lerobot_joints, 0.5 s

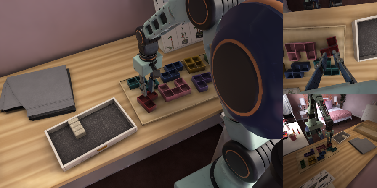R joints -4 32 -1 105 0 41 -6, 515 30 79, 1 0 -100, -17 99 0, 24. Torso joints 295. Camera -118 366 876, 59 -29 -76, -45 -89 -2
{"j1.pos": -4.0, "j2.pos": 32.5, "j3.pos": -0.5, "j4.pos": 105.3, "j5.pos": 0.3, "j6.pos": 41.5, "j7.pos": -6.3, "grip.pos": 17, "t1.pos": 295.4}

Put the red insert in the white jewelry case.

{"j1.pos": -3.9, "j2.pos": 36.3, "j3.pos": -0.5, "j4.pos": 105.8, "j5.pos": 0.3, "j6.pos": 37.2, "j7.pos": -6.3, "grip.pos": 17, "t1.pos": 295.5}
